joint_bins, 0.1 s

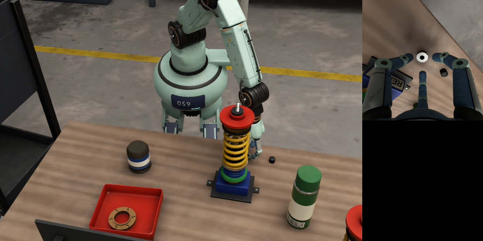R joints -32 29 114 -12 28 -49, 347 243 45, -1 0 -100, -4 100 0, 47, tips 0 -31 147, 27 16 147, -27 16 147. Torso joints 166. Base. Camera 1410 129 1097, -75 -9 -65, -8 100 -4

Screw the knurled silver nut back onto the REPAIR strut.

128 130 128 127 126 128 83 128 128 128 128 128 128 128 128 128 128 128 128 128
